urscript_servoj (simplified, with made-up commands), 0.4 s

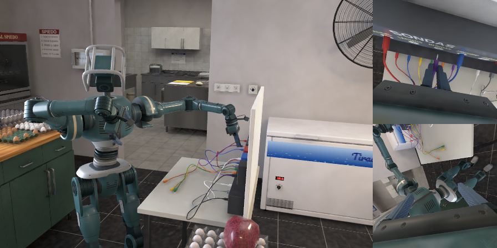R joints -62 141 74 79 -18 94 -172, 419 -114 412, -48 61 -62, 35 -52 -78, 110. L joints 59 95 -58 88 82 -75 31, 399 631 208, 26 20 -94, 58 -81 -1, 11. Torso joints 489. Base. Camera 1606 -738 771, -75 61 -24, 63 78 2
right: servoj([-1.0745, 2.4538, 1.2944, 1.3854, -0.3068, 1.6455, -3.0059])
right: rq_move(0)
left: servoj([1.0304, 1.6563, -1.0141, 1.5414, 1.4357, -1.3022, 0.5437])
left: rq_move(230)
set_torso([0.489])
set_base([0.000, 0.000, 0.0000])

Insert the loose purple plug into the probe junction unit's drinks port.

left: servoj([1.0314, 1.6486, -1.0125, 1.5295, 1.4281, -1.3024, 0.5415])
left: rq_move(255)
set_base([0.000, 0.000, -0.0001])
